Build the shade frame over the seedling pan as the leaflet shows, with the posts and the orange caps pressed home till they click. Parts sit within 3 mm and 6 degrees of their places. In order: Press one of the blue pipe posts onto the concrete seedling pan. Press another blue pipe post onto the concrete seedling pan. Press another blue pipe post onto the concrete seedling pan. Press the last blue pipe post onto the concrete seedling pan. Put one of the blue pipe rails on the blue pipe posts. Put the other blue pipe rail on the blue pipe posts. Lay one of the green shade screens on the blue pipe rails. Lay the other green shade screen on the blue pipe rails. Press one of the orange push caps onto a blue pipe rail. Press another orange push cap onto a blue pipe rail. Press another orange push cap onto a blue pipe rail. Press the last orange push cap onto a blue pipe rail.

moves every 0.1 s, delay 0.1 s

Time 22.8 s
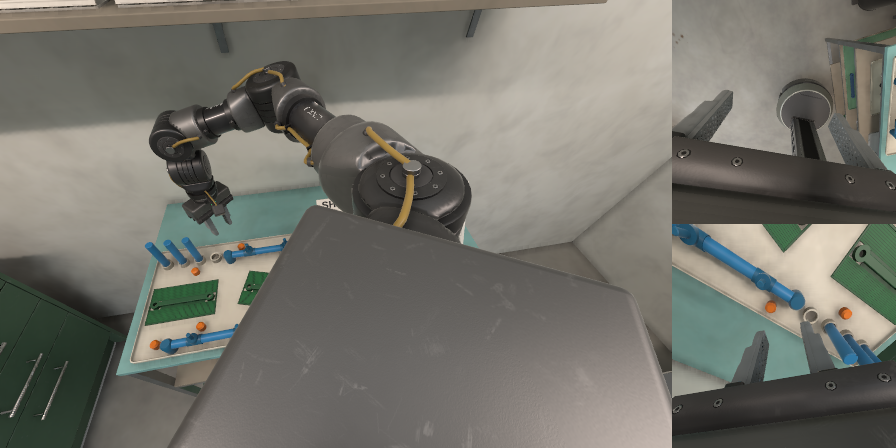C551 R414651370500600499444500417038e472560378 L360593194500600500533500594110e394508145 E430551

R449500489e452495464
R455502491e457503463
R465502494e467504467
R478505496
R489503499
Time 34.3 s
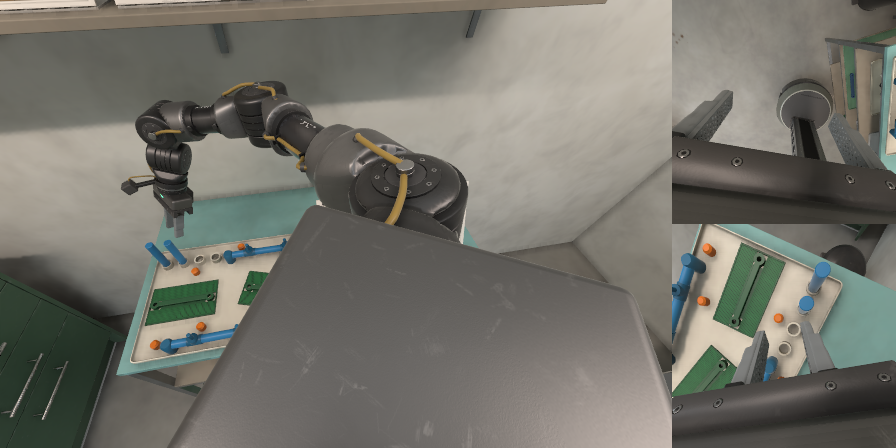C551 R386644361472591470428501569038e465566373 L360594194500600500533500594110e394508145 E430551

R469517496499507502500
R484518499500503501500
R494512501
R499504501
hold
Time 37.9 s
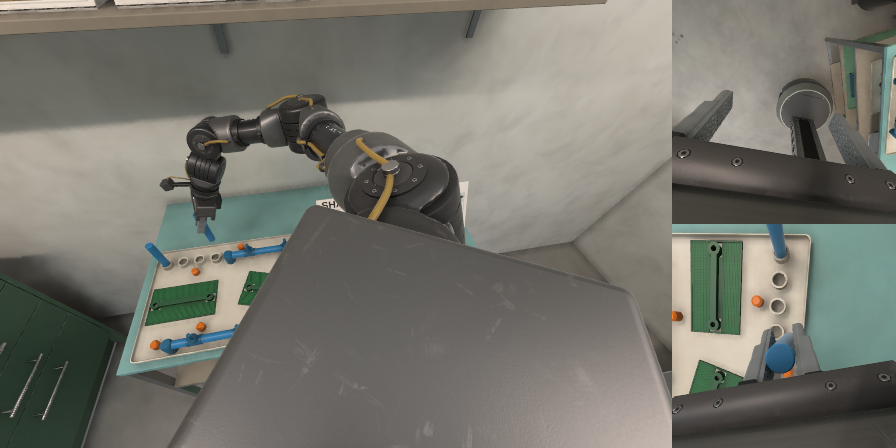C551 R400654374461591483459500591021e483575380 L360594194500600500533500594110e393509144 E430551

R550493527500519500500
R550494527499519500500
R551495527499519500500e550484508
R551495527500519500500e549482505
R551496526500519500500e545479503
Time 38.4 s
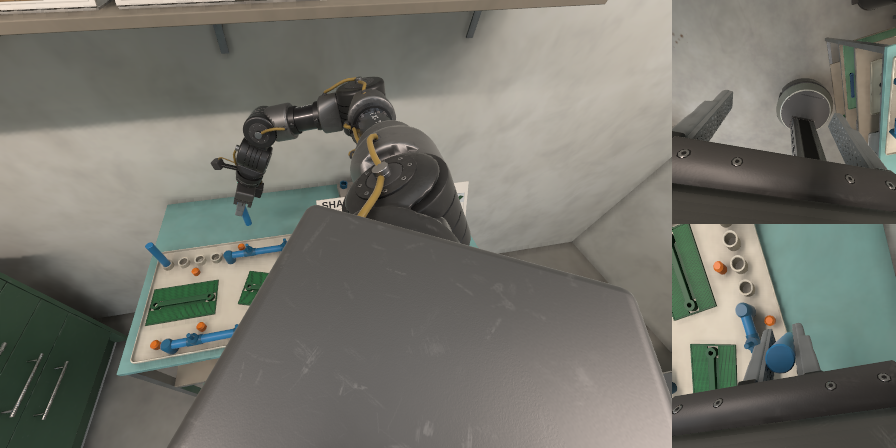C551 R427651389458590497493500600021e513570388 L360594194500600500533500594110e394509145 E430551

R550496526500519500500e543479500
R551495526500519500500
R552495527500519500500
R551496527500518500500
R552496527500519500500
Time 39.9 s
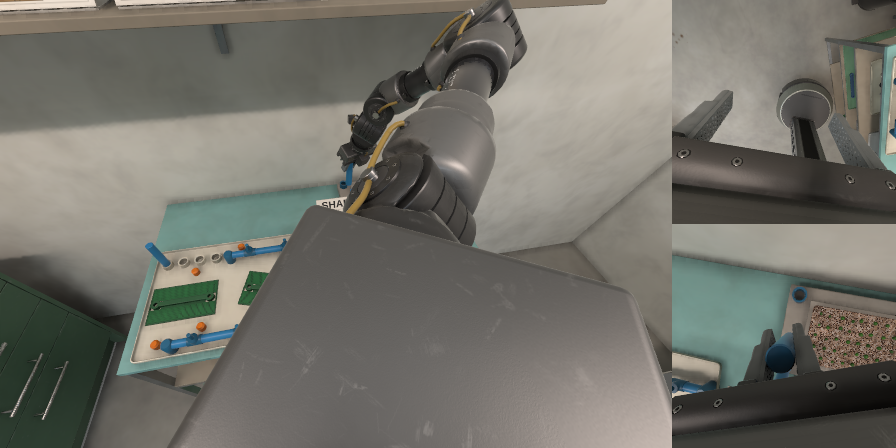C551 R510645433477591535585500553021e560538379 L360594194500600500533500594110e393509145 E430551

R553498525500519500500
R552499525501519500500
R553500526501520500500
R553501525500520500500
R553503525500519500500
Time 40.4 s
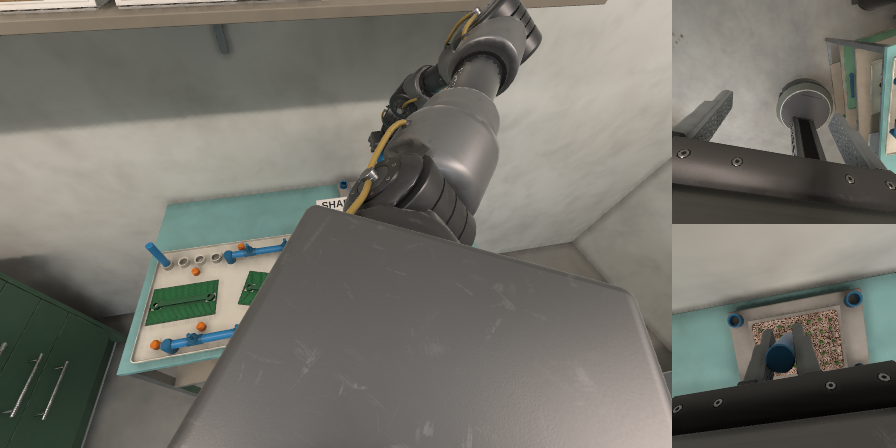C551 R539644447491591542598501519021e562536378 L360594194500600500533500594110e394509145 E430551

R551507525500518499500
R549512523500515499500
R543517520501510500500
R529520514501505500500
R515519508
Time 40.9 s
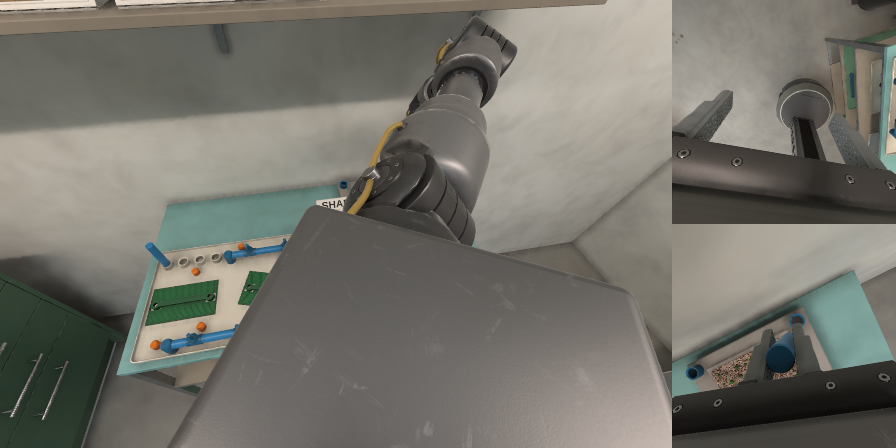C551 R564650459502591542600501493021e558545381 L360594194500600500533500594110e394509145 E430551

R505512503
R501504500
hold
hold
hold
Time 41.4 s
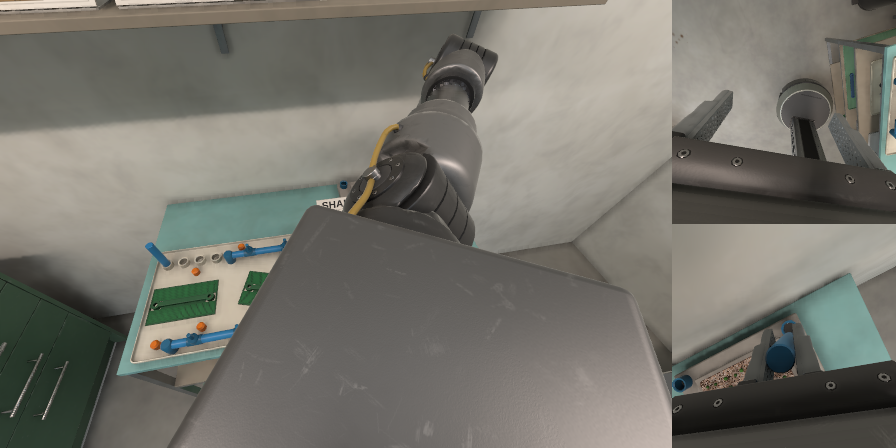C551 R566655461503591542600500493021e554551383 L360594194500600500533500594110e394509145 E430551

hold
R501506504
R502510508
R501512510
R500512508
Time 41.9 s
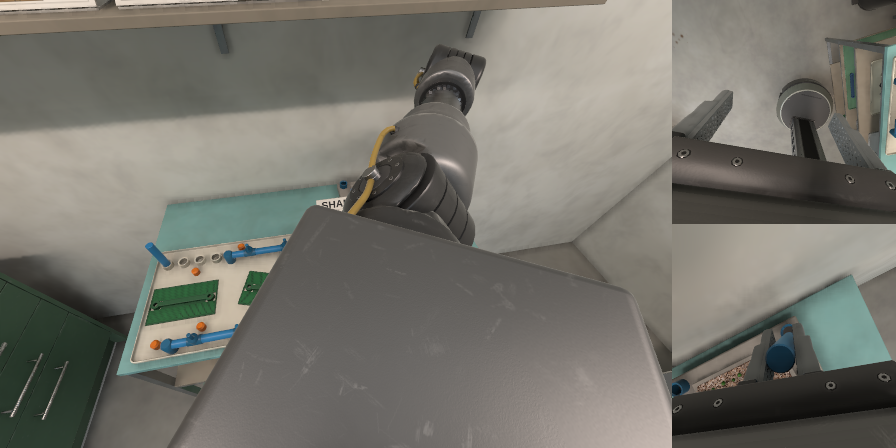C551 R567657463503591542600500493021e551554384 L360594194500600500533500594110e393509145 E430551

R499511504
R500509501
R501509499
R502510499
R501512500
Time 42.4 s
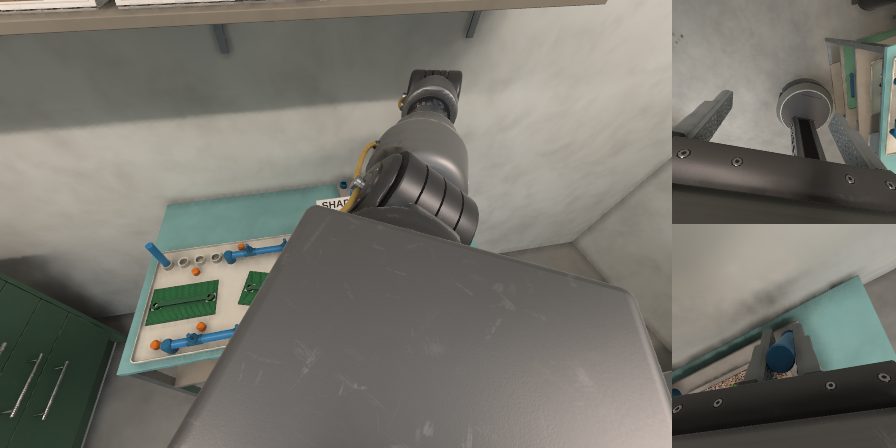C551 R567663465503591542600500493021e546563385 L360594194500600500533500594110e394509145 E430551

R500514500500500500500
R500513501
R500511502
R500511502
hold
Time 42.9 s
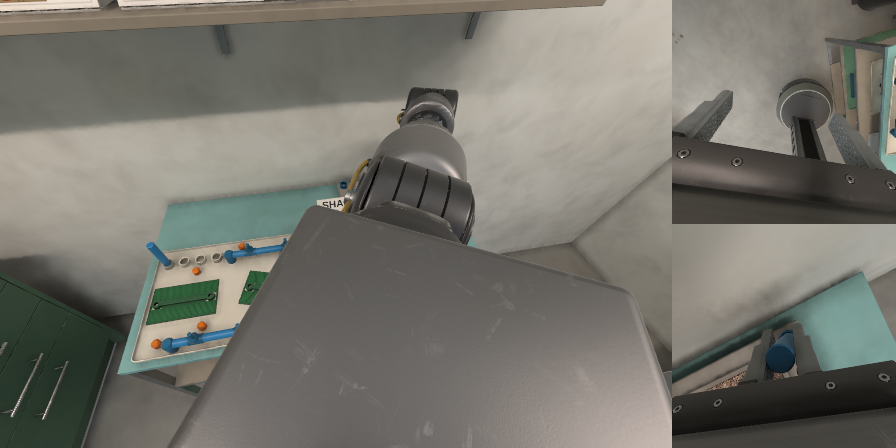C550 R567667466503590543600500493021e547571385 L360594194500600500533500594110e394509146 E430551

R501506501
R501500500
R500498500
hold
hold
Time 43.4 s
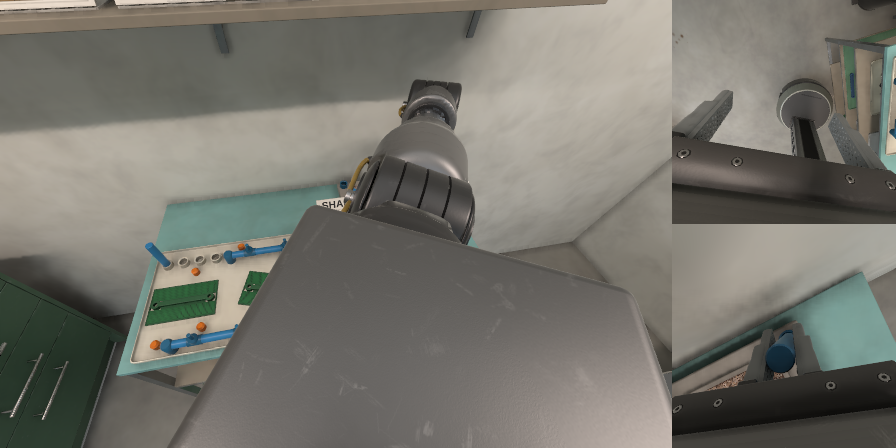C551 R567667464503591542600500493021e547567384 L360594194500600500533500594110e394509144 E430551

hold
R501498499499500500517
hold
hold
hold
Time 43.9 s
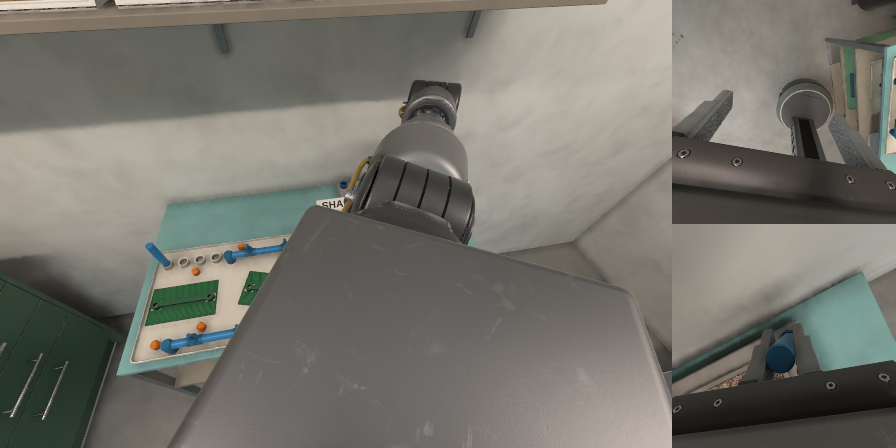C551 R567667464503591542600500493028e547568384 L360594194500600500533500594110e394509144 E430551

hold
R499500500500500500500
hold
hold
hold
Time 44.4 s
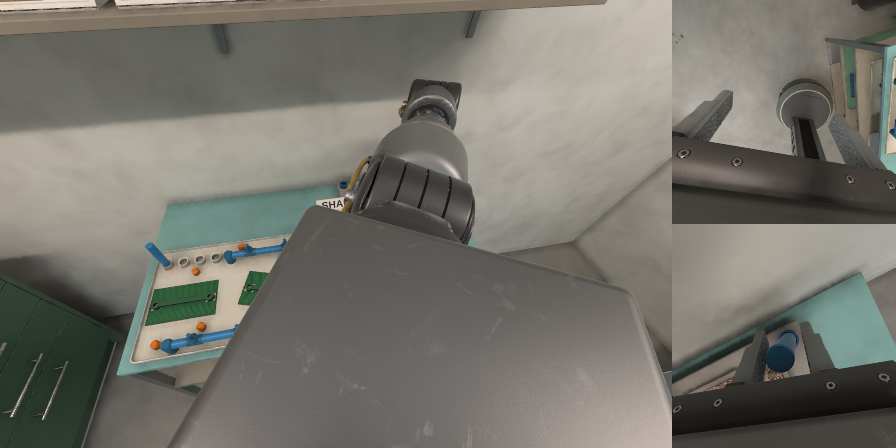C551 R567666465503591542600500493038e547567384 L360594194500600500533500594110e394509145 E430551

hold
R500495500
R500485500
R500473499
R499464496
R495463489
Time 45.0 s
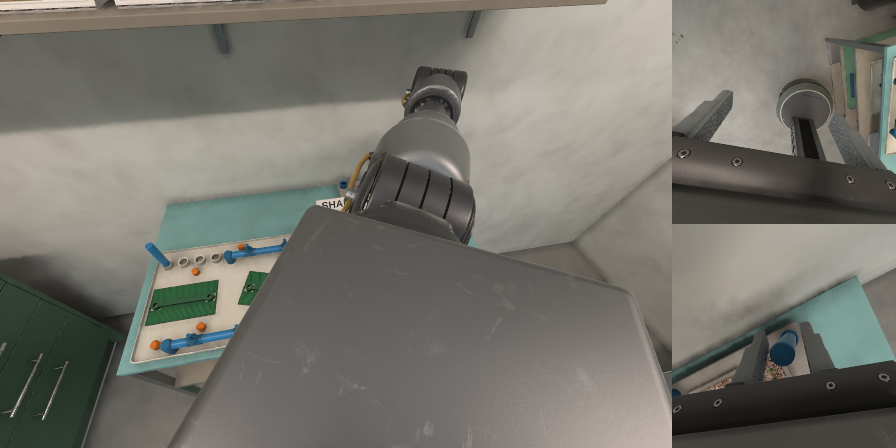C551 R567660464503591542600500493038e548560384 L360594194500600500533500594110e394509144 E430551

R488466477499498500500
R479471467499496500500
R471478461499493500500
R466483459499491500500
R462488460499490501500
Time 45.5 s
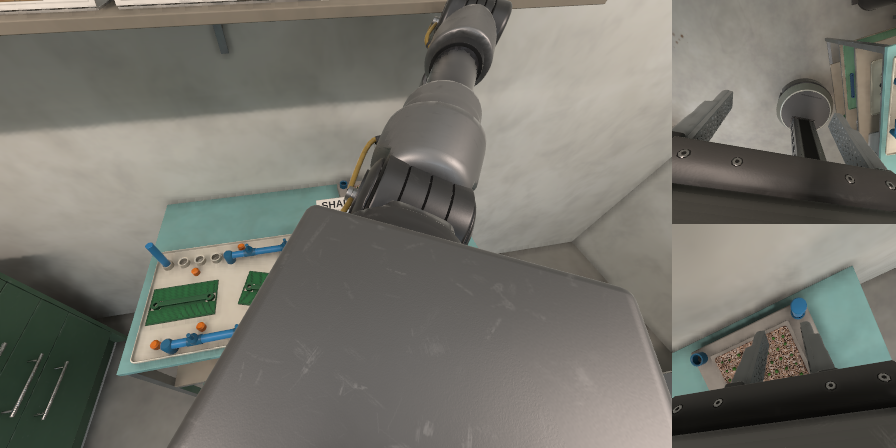C551 R559644452501591542600500498038e552532382 L360594194500600500533500594110e393509145 E430551

R460491462498490501500
R457494465498490500500
R455495468498491500500
R452496471498491500500
R451496475499490500500
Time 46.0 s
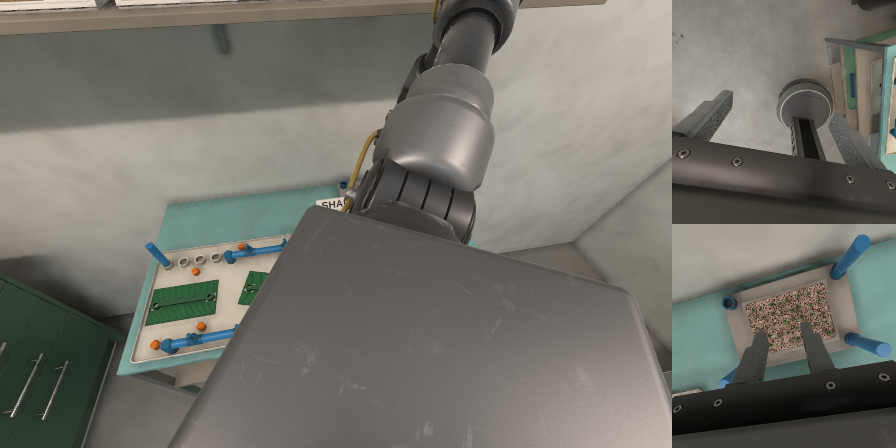C551 R537639432494592540599500516038e552518378 L360594194500600500533500594110e393509145 E430551

R449497478499490500500
R448497481499490500500
R447498483499490500500
R446498485499490500500
R446498486499490500500
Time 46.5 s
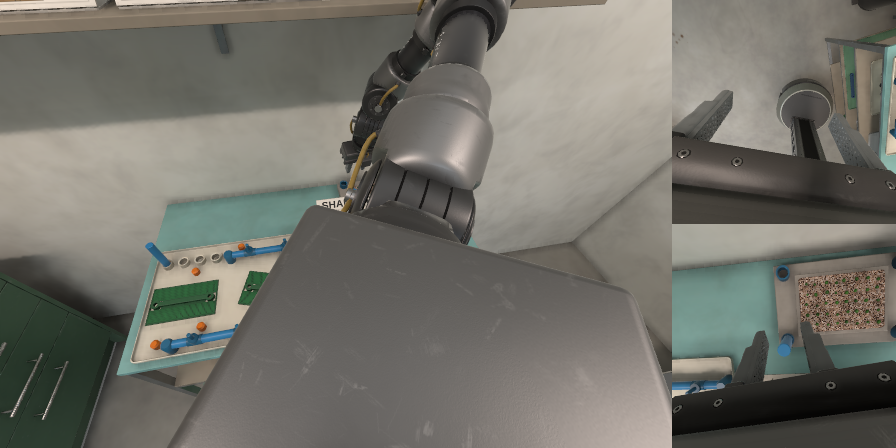C551 R510637420487592537594500534038e549519380 L360594194500600500533500594110e394509145 E430551

R447498487499491500500
R445499488499491500500
R445500489499490499500
R445500489499490499500
R447500490499491500500
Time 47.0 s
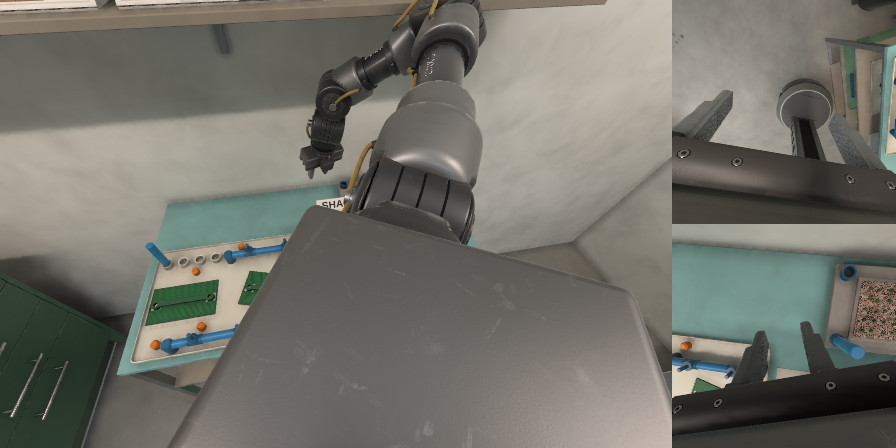C551 R481636413481593532586500551038e544535386 L360594194500600500533500594110e394509145 E430551

R449500491499491500500
R450500489499491500500e460576499
R449500488500491499500e453541501
R449500488501491499500e452514503
R449500487500491499500e453504502
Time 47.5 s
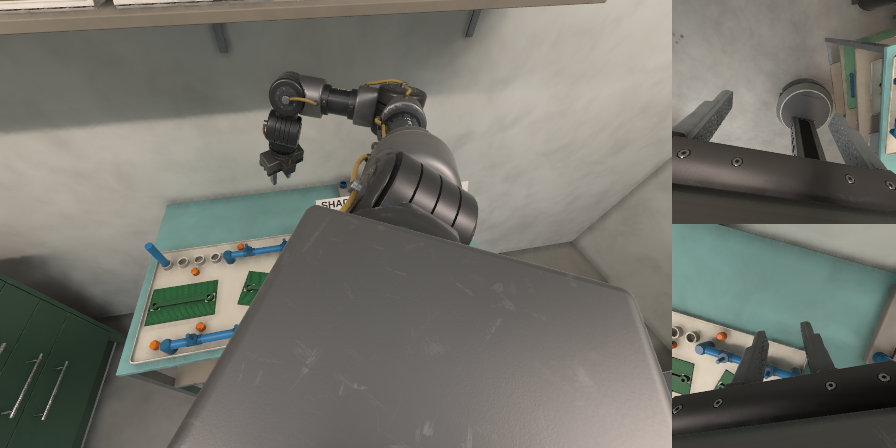C551 R453636406477594526576501565038e528572387 L360593194500600500533500594110e393508144 E430551

R448500485500491500500e452502500
R448501484500491500500e453500498
R448502483499491500500e453497496
R448502481499490500500e452494494
R450503479500490500500e455490493
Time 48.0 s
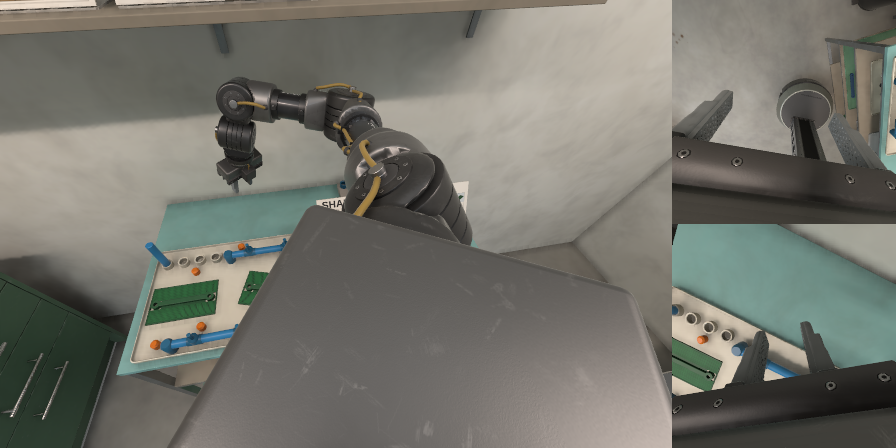C551 R425637398474594521564500577038e502573386 L360594194500600500533500594110e394508145 E430551

R450503477500490499500e455486491
R451503476500491499500e454485488
R451504474500491500500e454489484
R453505473500491500500e455496480
R453506472499490500500
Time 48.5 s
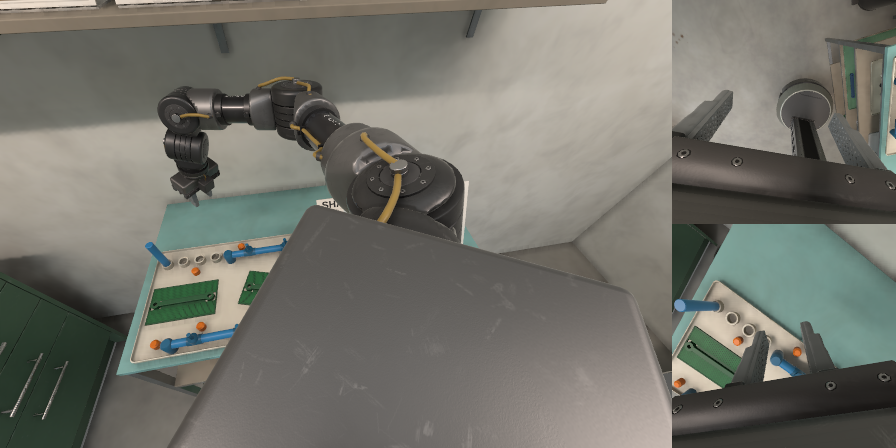C551 R399639386472595516549500587038e478567380 L360594194500600500533500594110e394508145 E430551

R454507471499490499500
R455509470500492500500
R457511469500494500500
R460513470500496500500
R464516472
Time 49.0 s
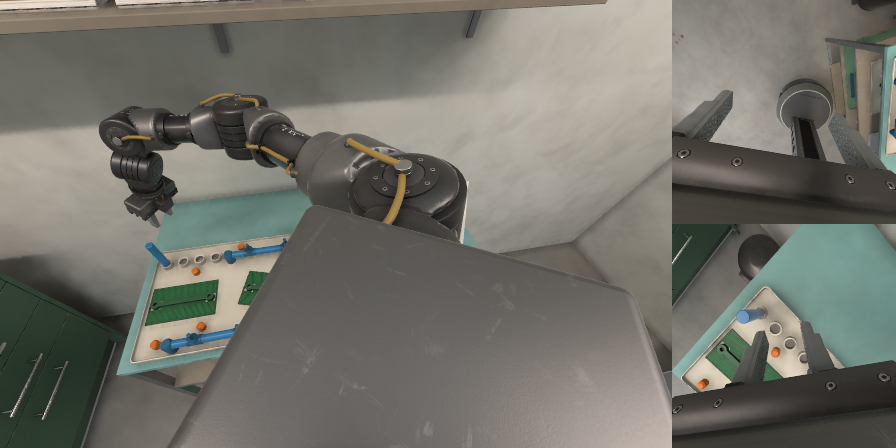C551 R374644370471595510535501594038e454568364 L360594194500600500533500594110e394508145 E430551

R475519480501499500500
R486518488
R494512495
hold
hold
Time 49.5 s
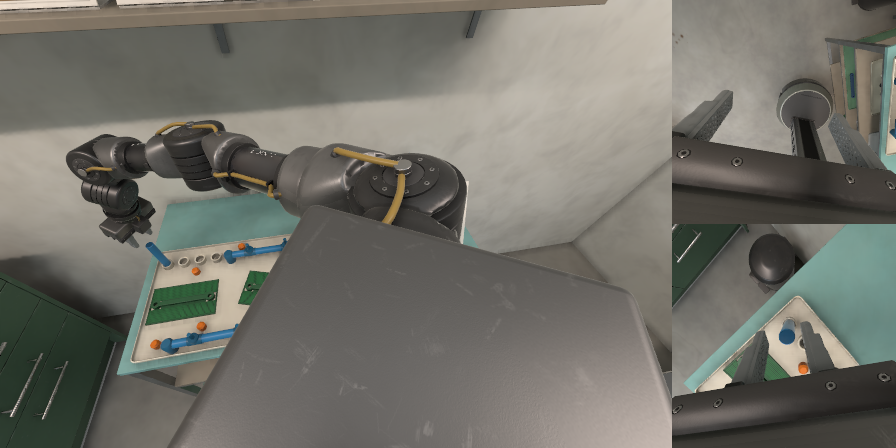C551 R362652360471595510533500595038e441571348 L360594194500600500533500594110e394508145 E430551

hold
R500510500
R500520500
R500528500
R500531501
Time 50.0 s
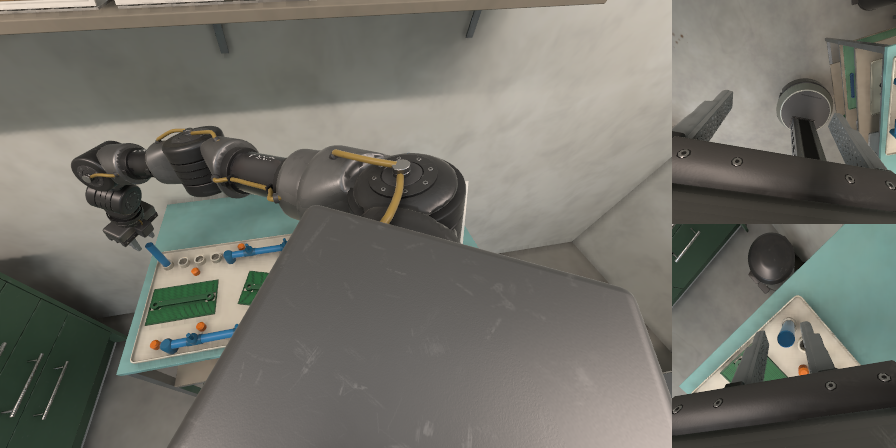C551 R362656360471595510533500594038e440574346 L360594194500600500533500594110e394508145 E430551

R500529500
R500524500
R501521499
R500514500
R499506501e495503487
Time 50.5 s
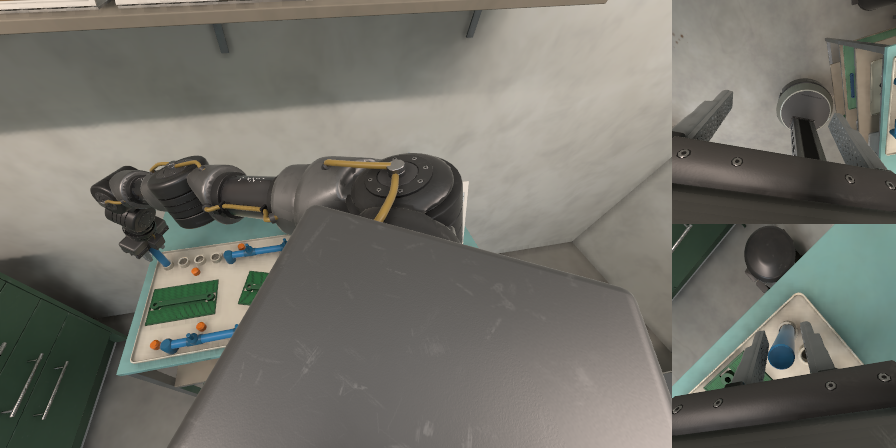C551 R362671360471595510533500594038e436581333 L360594194500600500533500594110e394508145 E430551

R499501501e497499491
Re499498496
R502502500500500500462e500502499
hold
hold
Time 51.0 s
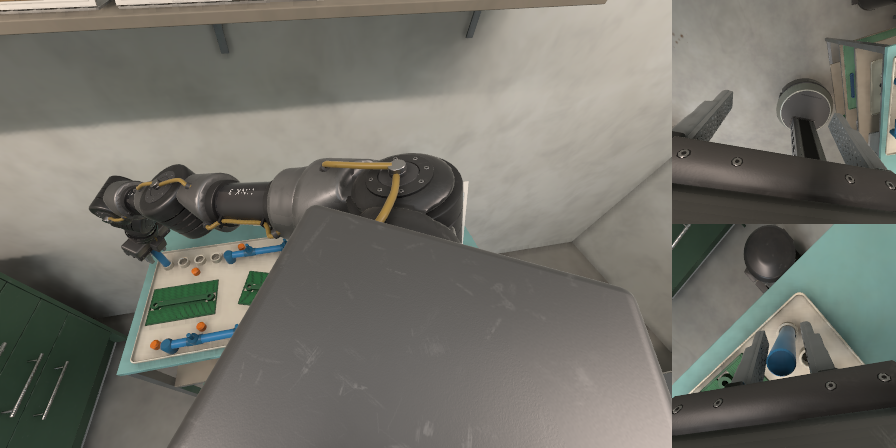C551 R362672360471595510533500595038e435582330 L360594194500600500533500594110e394509145 E430551

hold
hold
hold
hold
R501492500e507495521
R500481500e512488535
